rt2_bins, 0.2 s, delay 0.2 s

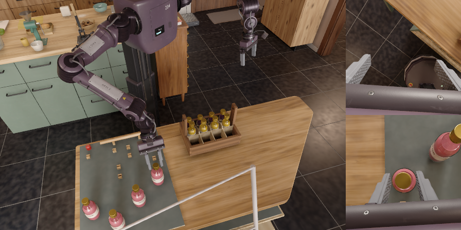R 467 -470 147, 42 -27 -87, -53 -85 1, 42. L 474 312 283, 17 0 -99, -3 -100 0, 110. Base. Camera 947 -859 1070, -48 52 -71, 77 64 -5

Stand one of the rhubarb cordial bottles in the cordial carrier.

0 127 128 128 128 128 128 158 128 128 128 128 128 128 0 128 128 128
